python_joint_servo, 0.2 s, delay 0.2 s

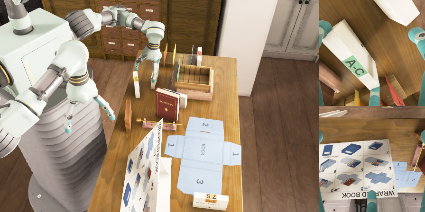R joints 104 22 -73 114 -117 131 138, 378 -59 348, 0 0 -100, 0 100 0, 142, tips 0 -82 147, 71 41 147, -71 41 147. L joints 135 122 -136 127 -155 133 174, 180 491 73, -13 -7 -99, -86 -49 14, 125, tips 0 66 150, 66 -30 148, -66 -30 148. Torso joints 371. Base. Camera 985 -456 1098, -43 55 -72, 79 61 0
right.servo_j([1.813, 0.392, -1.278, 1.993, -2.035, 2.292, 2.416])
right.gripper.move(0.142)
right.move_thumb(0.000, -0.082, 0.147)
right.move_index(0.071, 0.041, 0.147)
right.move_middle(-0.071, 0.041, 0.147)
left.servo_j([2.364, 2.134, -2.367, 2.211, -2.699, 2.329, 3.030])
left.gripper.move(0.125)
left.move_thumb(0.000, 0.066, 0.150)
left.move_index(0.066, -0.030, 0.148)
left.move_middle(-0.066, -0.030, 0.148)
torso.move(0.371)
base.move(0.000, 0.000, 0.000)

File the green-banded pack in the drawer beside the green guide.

left.gripper.move(0.110)
left.move_thumb(0.000, 0.069, 0.150)
left.move_index(0.047, -0.027, 0.151)
left.move_middle(-0.046, -0.026, 0.151)
